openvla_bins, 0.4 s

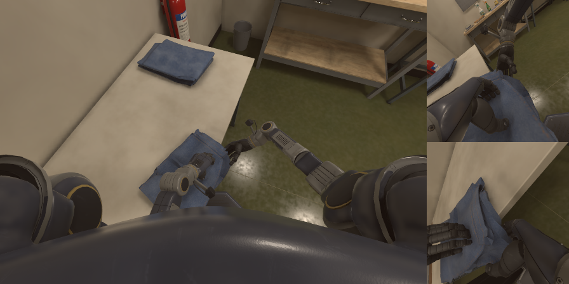R 60 84 758, -59 79 -17, -51 -21 83, 69, tips 14 5 124, 21 89 125, 4 89 125, -12 90 121, -28 91 108. L -27 121 699, 10 41 91, -47 83 -32, 57, tips 15 -11 124, 21 -83 125, 4 -83 126, -12 -83 122, -27 -85 109. Base. Head 0 66. Camera 1538, 0 -41 -91

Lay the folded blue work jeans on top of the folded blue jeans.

124 128 122 114 157 138 183 128 128 128 127 128 128 128 128 128 128 128 128 128 128 128 128 128 128 128 128 128 150 128 128 128 128 129 128 128 128 128 128 128 127 128 128 128 128 128 128 128 128
